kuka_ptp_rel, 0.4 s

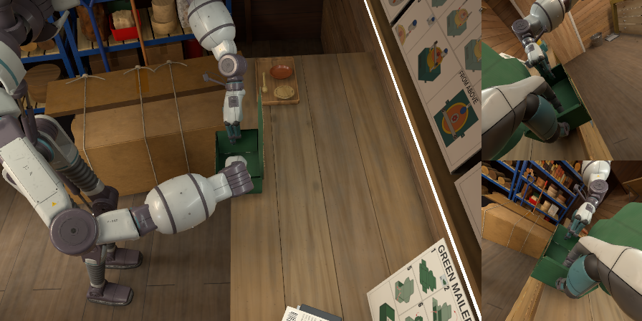R joints 54 39 -53 82 99 -67 -69, 667 -133 49, 1 17 -99, -3 99 17, 0, tips 22 47 152, 26 70 153, 9 56 78. L joints 102 38 -128 94 -44 24 116, 637 85 60, 1 -5 -100, -15 99 -5, 10, tips 22 -36 152, 23 -80 154, 9 -54 87. Torso joints 561. Base. Camera 826 -1171 1278, -9 68 -73, 100 8 -5

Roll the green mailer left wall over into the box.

R: PTP_REL {A1 -0.05, A2 -0.01, A3 -0.02, A4 -0.03, A5 0.01, A6 0.01, A7 -0.02}
L: PTP_REL {A1 1.79, A2 -2.57, A3 -2.91, A4 -0.42, A5 -3.87, A6 0.08, A7 5.57}
L: GRIP(10.7)
L: SET_thumb({thumb_x -0.3, thumb_y 1.6, thumb_z 0.2})
L: SET_index({index_x -0.1, index_y -0.9, index_z 0.3})
